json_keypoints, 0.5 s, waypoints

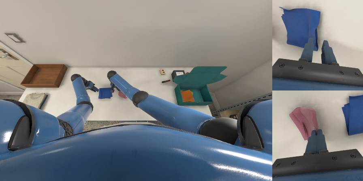R 510 167 87, 0 -6 -100, 0 100 -6, 3. L 513 405 53, -1 -35 -94, 9 93 -35, 25. Base. Head 0 63. Camera 94 0 872, 46 0 -89, 0 -100 0
{"right": {"points": [510.0, 174.8, 206.3, 510.0, 155.6, 87.3, 510.1, 178.7, 85.8]}, "left": {"points": [514.1, 447.2, 164.9, 515.5, 425.6, 44.8, 511.4, 383.8, 60.7]}, "base": [0.0, 0.0, 0.000], "head": [0.000, 1.098]}

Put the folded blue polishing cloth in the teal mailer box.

{"right": {"points": [510.1, 174.8, 206.5, 510.1, 157.2, 87.4, 510.2, 177.2, 86.1]}, "left": {"points": [542.1, 421.2, 186.0, 542.7, 419.5, 63.4, 521.7, 375.4, 74.1]}, "base": [0.0, -0.1, 0.000]}
